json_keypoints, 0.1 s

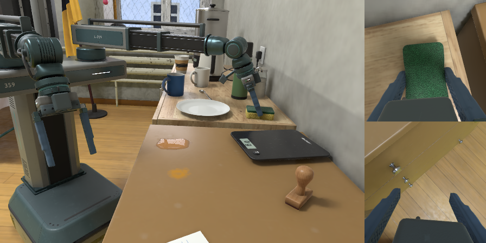R 667 -247 30, 45 -6 -89, -13 -99 0, 80. L 808 387 28, 37 24 -90, 54 -84 0, 60. Camera 1181 -469 320, -61 70 -37, 75 66 4
{"right": {"points": [613.1, -239.7, 137.0, 672.9, -197.0, 29.7, 660.3, -296.2, 29.8]}, "left": {"points": [764.0, 358.2, 136.1, 829.7, 353.4, 28.1, 786.5, 420.6, 28.4]}}

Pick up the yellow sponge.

{"right": {"points": [613.0, -239.7, 136.8, 672.9, -197.0, 29.6, 660.3, -296.2, 29.6]}, "left": {"points": [763.5, 358.3, 136.2, 824.8, 360.6, 28.3, 790.7, 413.6, 28.5]}}
